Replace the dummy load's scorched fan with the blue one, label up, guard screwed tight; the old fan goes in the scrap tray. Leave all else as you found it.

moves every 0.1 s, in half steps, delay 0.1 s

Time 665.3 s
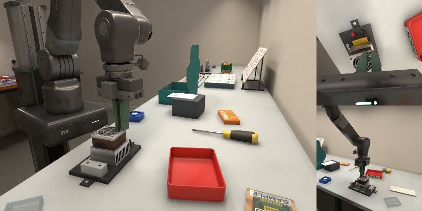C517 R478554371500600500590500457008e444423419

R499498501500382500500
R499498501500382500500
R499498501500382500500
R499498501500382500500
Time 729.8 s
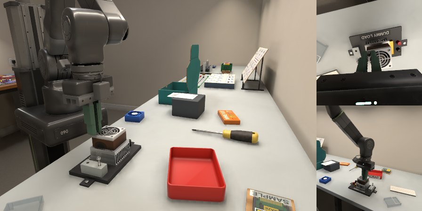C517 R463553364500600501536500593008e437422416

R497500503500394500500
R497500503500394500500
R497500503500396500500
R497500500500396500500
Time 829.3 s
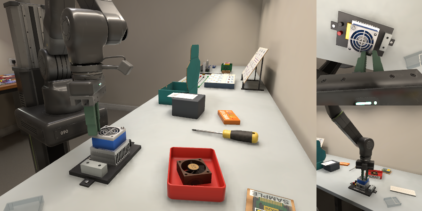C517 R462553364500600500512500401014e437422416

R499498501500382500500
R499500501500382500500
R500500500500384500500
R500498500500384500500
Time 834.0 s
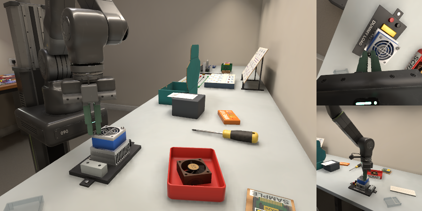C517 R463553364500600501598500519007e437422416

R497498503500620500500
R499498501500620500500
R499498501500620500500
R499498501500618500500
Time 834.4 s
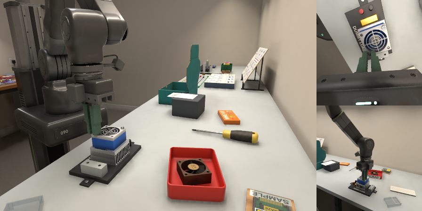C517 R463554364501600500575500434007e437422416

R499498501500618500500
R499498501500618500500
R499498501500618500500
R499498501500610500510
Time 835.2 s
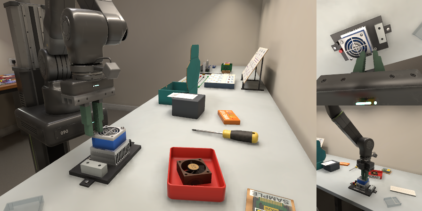C517 R462553364500600500442500419016e437422416

hold
hold
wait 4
R500500500
hold
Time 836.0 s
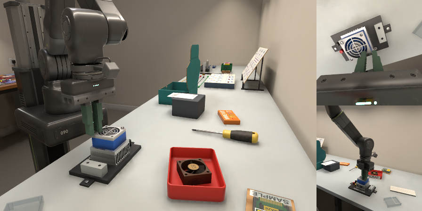C517 R462553364500600500441500419013e437422416

hold
hold
R504492504500496500500
R512484505500488500540
R533478512500470500540
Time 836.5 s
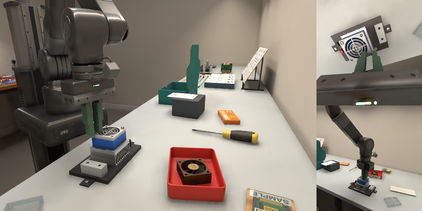C517 R463553364500600500442500418013e437422416

R557478518500448500540
R584484524500428500540
R601490526500414500534
R610496529500408500500
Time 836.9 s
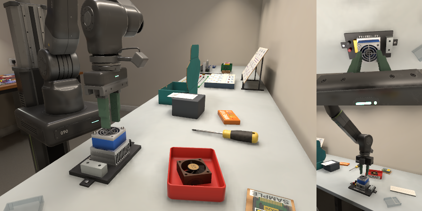C517 R475549368500600500476500403045e440422420

R612498533501408499500
R612498533501408499500
R611498530501408499500
R611500530501406499500
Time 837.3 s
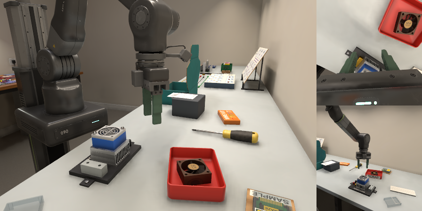C517 R500548374500600500545500411058e452426422

R610500532501406499500
R610498532500408497500
R610498532500408497500
R611498530500406500500
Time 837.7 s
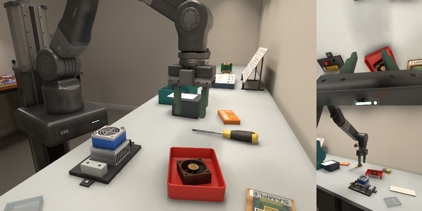C517 R525548381500600500592500462058e465433424

R611500530500406500500
R609500530501406499500
R606504530501408499500
R594518525500410497500
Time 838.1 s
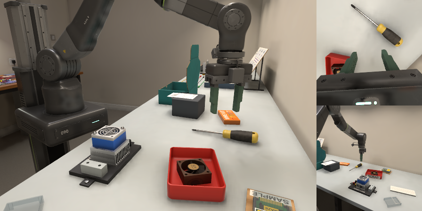C517 R550548387499600500595501532058e480444426

R579536521500414497500
R554550515500430500500
R533556509500450500500
R513544504500472497500
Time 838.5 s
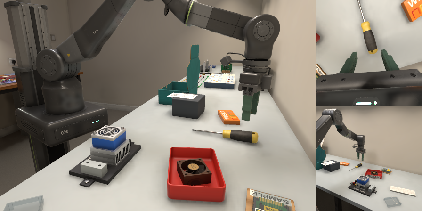C517 R568556392499600500558500582058e492458428

R501526501500488497500
R497510500
hold
hold
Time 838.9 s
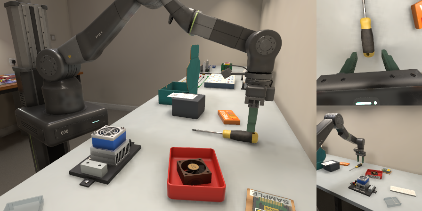C517 R570563393500600500546500589058e495462428

hold
hold
hold
R497498497
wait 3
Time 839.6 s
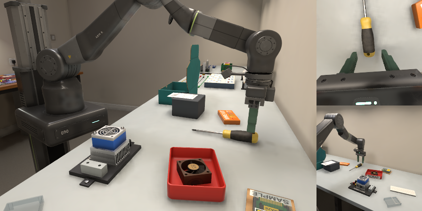C517 R570563392500600500546500589058e495462427

R497504500500500500497
R497510500500498500496
R497520497
R497526497
R497530500500500500497
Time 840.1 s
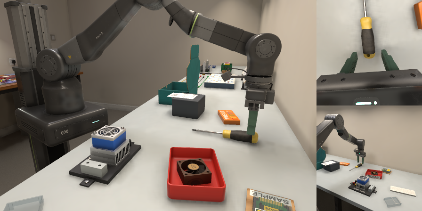C517 R570566392500600500546500589054e496464427

R497530500
R497524500500500500497
R497516500
R497508500501500499497
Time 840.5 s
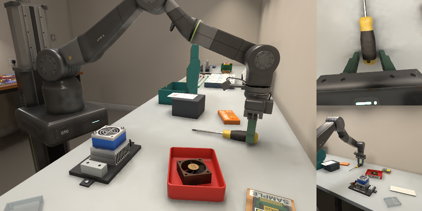C517 R570572392499600500546500589048e498467427

hold
R499498499500500500497
hold
R497498500500500500497
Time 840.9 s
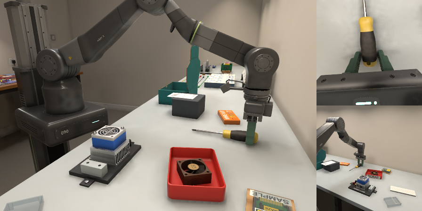C517 R570574392500600501546500589042e498468426

hold
R497496500499500499497
hold
R500498500500500500497
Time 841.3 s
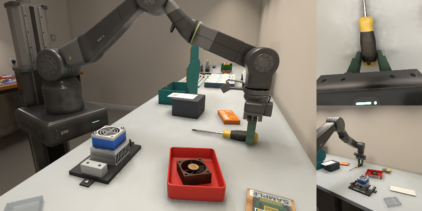C517 R570574392500600500546500589036e498467427

hold
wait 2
R497498500
hold
hold
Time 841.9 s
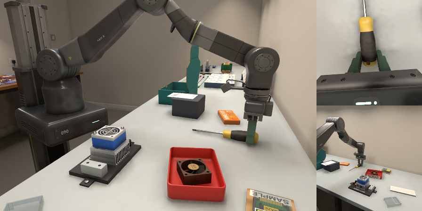C517 R570574392500600500546500589033e498468427

R494486500503500503500
R493474502504500507500
R493466502505500510500
R493466502505500510500
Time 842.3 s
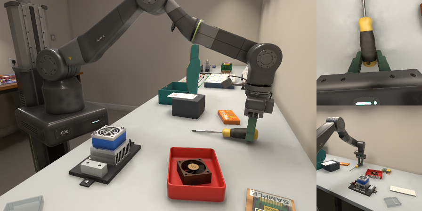C517 R569570392496600502546500589034e498467426

R490468502505500510500
R489470503505500510500
R490470505505500510500
R487470505505500510500
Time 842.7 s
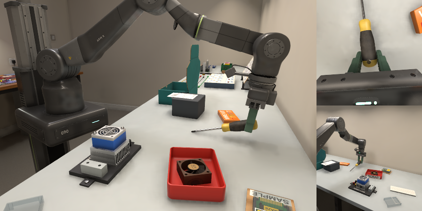C517 R568564393489599506546500589033e498467426

R486470506505500510500
R486468506506500508497
R486470506506500508496
R485472505505500510509
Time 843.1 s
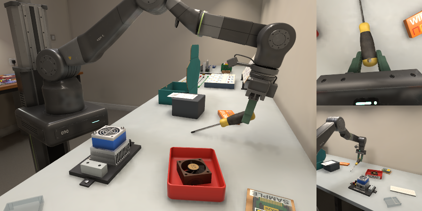C517 R566557395482598510546500589033e497467426

R483472506506500511500
R482472508506500511497
R479472508505500510496
R479472508505500510509
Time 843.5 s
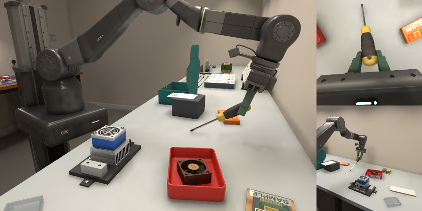C517 R563552396475596513546500589033e497467426

R479474511505500510500
R479476511505500510500
R478474509505500510497
R476476508505500510509
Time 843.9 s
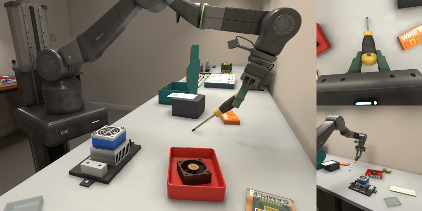C517 R558546398467593517546500589032e496465426

R476478511506500508500
R476480511506500508500
R483486506
hold
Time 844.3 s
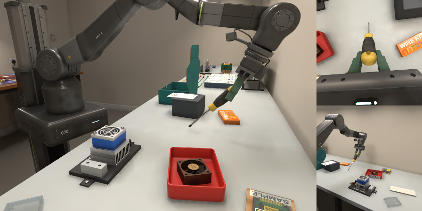C517 R554542400462590520546500589032e495463426

R497498500501500501500
hold
hold
hold
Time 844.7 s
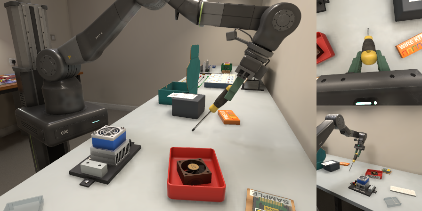C517 R554542400461590521546500589032e495463426

R493494502497500497490
R487490505494500492500
R481482509492500485500
R475478512491500481500
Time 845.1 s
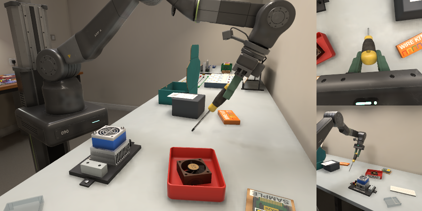C517 R552541401465592518546500589031e493460427

R468476514489500476500
R465476517486500474500
R462476517486500474500
R461478518488500475500
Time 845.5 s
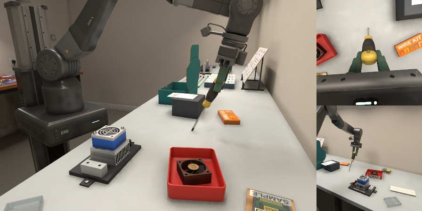C517 R546536405483598509546500589031e480443433

R460482517488500475500
R461484518486498474500
R464482518488496475500
R469478515491492481500
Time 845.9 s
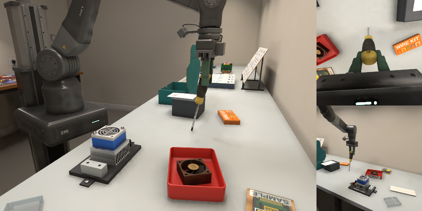C517 R537533409503600499545500589031e463429439

R479466511494480489500
R488450508496466496500
R489428503499452501500
R487412496502438504500
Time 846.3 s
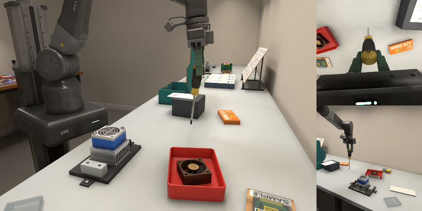C517 R534524411510599496526501596031e452422442

R477408489503430506500
R464416483503426506500
R444438469502422504500
R426462456503420503500
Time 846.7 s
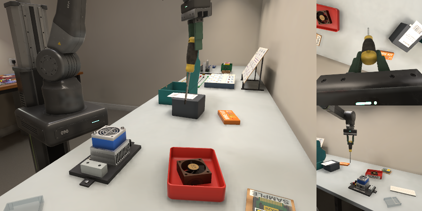C517 R528505408507600503473499596031e443419441

R410482444504420501500
R400494437506420500500
R394498431506420500500
R391498429507420498500
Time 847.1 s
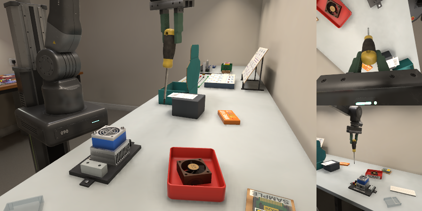C517 R508502395503599510423496563031e433416439

R393498427506422497500
R397502429507424496500
R413510438507434496500
R435516450506448497500
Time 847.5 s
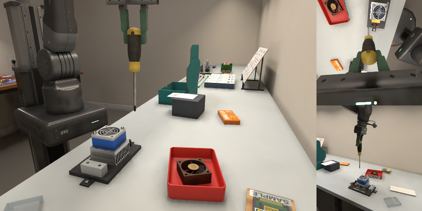C517 R485502380499599516401497510031e426415435

R461516469504466498500
R480514484501482499500
R491508495500492500500
hold
